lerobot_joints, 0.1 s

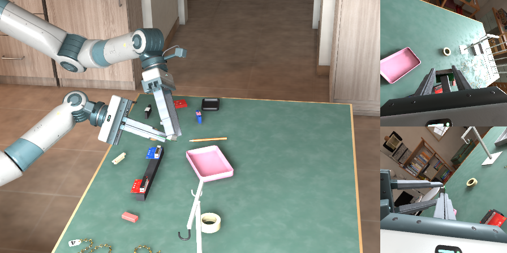R joints 20 -3 -41 96 -54 -69 -64, 723 -50 163, 94 -28 -21, -32 -48 -81, 0. L joints 51 9 -39 79 -126 77 35, 752 -48 179, 28 -59 -76, -19 -81 56, 54. Torso joints 797. Camera 930 -1487 1042, -8 86 -51, 100 7 -4
{"right_j1.pos": 20.0, "right_j2.pos": -2.7, "right_j3.pos": -40.5, "right_j4.pos": 96.0, "right_j5.pos": -54.4, "right_j6.pos": -68.5, "right_j7.pos": -64.0, "right_grip.pos": 0, "left_j1.pos": 50.6, "left_j2.pos": 9.3, "left_j3.pos": -38.6, "left_j4.pos": 79.4, "left_j5.pos": -125.5, "left_j6.pos": 76.9, "left_j7.pos": 35.2, "left_grip.pos": 42, "t1.pos": 797.1}

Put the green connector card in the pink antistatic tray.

{"right_j1.pos": 20.1, "right_j2.pos": -2.7, "right_j3.pos": -40.6, "right_j4.pos": 95.9, "right_j5.pos": -54.4, "right_j6.pos": -68.6, "right_j7.pos": -64.0, "right_grip.pos": 11, "left_j1.pos": 50.6, "left_j2.pos": 9.3, "left_j3.pos": -38.6, "left_j4.pos": 79.4, "left_j5.pos": -125.5, "left_j6.pos": 76.9, "left_j7.pos": 35.2, "left_grip.pos": 34, "t1.pos": 797.1}
